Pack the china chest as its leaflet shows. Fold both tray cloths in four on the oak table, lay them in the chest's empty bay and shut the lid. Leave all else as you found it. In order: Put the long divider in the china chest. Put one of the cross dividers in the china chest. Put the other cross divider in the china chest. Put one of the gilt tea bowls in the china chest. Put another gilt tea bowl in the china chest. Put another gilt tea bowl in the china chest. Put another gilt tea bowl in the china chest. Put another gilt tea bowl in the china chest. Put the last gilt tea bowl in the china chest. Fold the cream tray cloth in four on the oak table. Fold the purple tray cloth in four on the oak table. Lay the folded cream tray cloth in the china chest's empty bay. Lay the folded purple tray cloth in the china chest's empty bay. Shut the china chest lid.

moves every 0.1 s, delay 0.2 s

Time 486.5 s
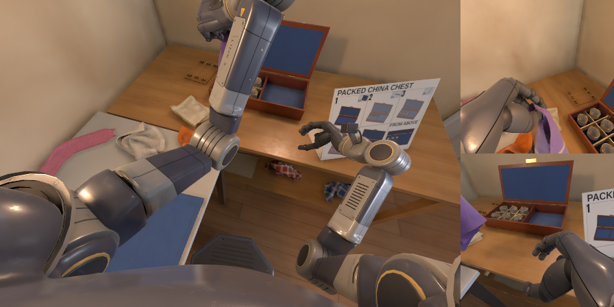C560 R563625337436573522530498595048t515515624i524578625m507579625r490540566l479539560e557632244 L497560373509584554592513464000t517447620i526442626m504454621r490457556l478459551e494588304 E509559

R490499510505506511500t500499500 L503503503502493490500e514494490
R489499510505506511500t500498500i500501500m500501500 L504504503502492490500e514493490
R489498510505505511500t500499500 L504504503501492490500e513492491
R489498510505505511500t500499500i500502500m500501500 L504504503501493489500e513491491
R489499510505506511500t500499500 L504504503501493489500e513491490
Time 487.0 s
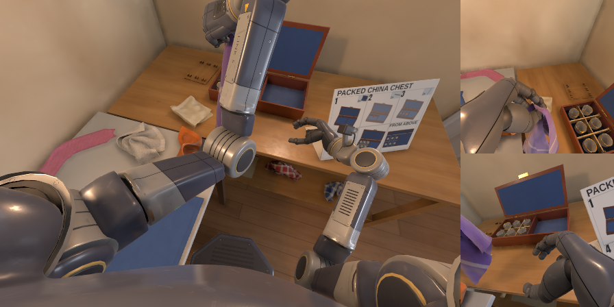C560 R557624343425555535541497591052t515513624i524580625m507580625r490540566l479539560e555633238 L500562376518580558597494477000t517447620i526442626m504454621r490457556l478459551e502585298 E509559

R488499509506506510500m500502500 L504504503501493490500e511490492
R488498509506505510500t500499500 L504503503502493490500
R489498510505505511500t500499500i500501500 L503503503502493490500
R490499509504505510500t500499500 L503504503501494491500
R492499507503504508500 L503503502500495492500
